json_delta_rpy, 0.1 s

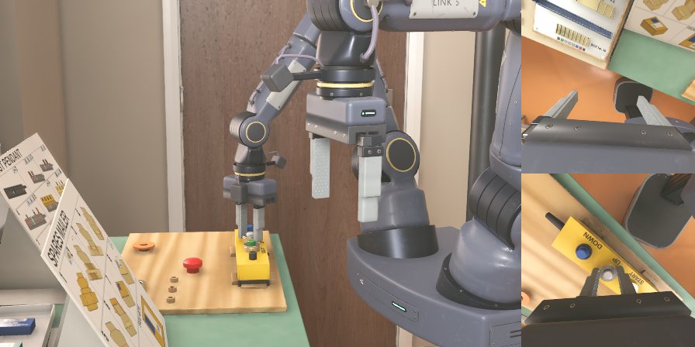R 318 -309 77, 0 0 -100, -48 88 0, 33. L 449 369 317, 0 0 -100, 0 -100 0, 110. Base. Camera 841 1131 523, -35 -92 -20, -93 36 0

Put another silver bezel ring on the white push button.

{"right": {"grip": 0.43}}
